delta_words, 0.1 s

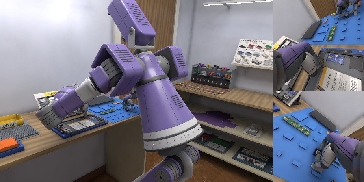R -39 504 1367, 0 100 0, -74 0 68, 11, tips 18 28 107, 18 65 108, 6 43 70, -10 40 62. L -296 484 1169, 0 100 1, 5 1 -100, 0, tips 21 -44 80, 17 -46 124, 7 -43 74, -10 -40 66. Base. Camera 1316, 1 25 97, 100 -5 0

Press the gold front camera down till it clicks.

R up 9 close 11t500503499i500496499m500500498r500500499 L right 1 down 9 near 1 tipaway 0t501500500i499498501m500500500r500499500 B500500500
